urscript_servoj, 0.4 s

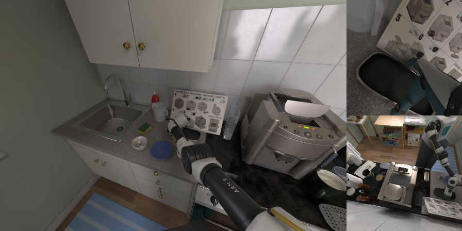R joints 58 -7 20 -31 -50 51, 698 -215 940, 1 3 -100, 85 -53 0, 96, tips 15 -27 115, 21 119 116, 4 120 117, -13 120 114, -29 116 93. Torso joints 457. Base. Camera 69 -36 1576, 79 -14 -59, -18 -98 -1
servoj([1.0065, -0.1141, 0.3461, -0.5487, -0.8733, 0.8974])
rq_move(0)
set_thumb([0.015, -0.027, 0.115])
set_index([0.021, 0.119, 0.116])
set_middle([0.004, 0.120, 0.117])
set_ring([-0.013, 0.120, 0.114])
set_little([-0.029, 0.116, 0.093])
set_torso([0.457])
set_base([0.000, 0.000, 0.0000])

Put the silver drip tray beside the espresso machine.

servoj([1.0491, -0.1071, 0.1913, -0.5913, -0.7689, 0.9654])
set_thumb([0.015, -0.024, 0.115])
